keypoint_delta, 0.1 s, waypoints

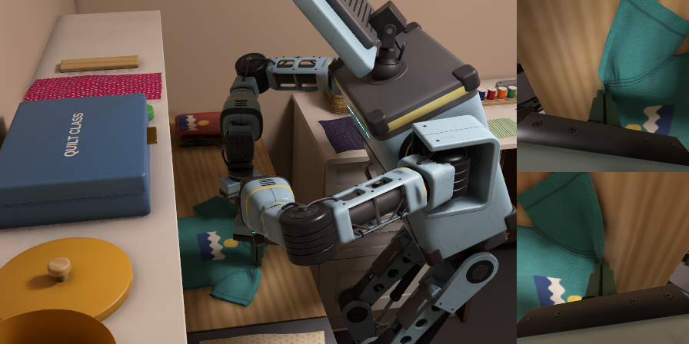R -51 967 1380, 0 100 -3, 84 2 54, 2. L -7 968 1182, 0 100 2, -98 -1 18, 2. Base. Camera 990, 0 52 86, 100 1 0

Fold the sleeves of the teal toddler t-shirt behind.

R502483505505500495498501489 L503485503505501493496500494 B499500500
